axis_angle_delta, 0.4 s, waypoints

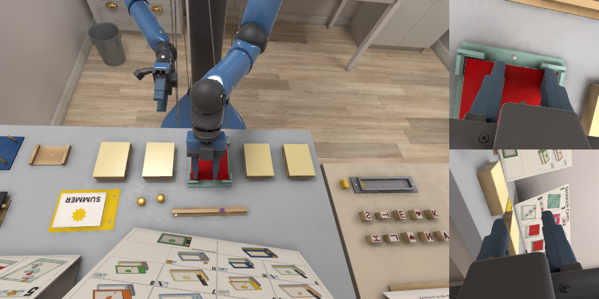R 420 -147 929, 100 0 0, 0 0 100, 40. L 636 -11 895, 43 0 -90, 0 -100 0, 42. Base. Camera 869 -24 1459, -47 11 -87, 4 99 10

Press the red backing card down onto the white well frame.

right position: 0.0 0.0 0.0; rotation: 0.24 0.97 0.01 0.2
left position: 0.3 -0.1 -1.5; rotation: 0.36 0.93 0.06 0.5
base: 0.0 0.0 0.0
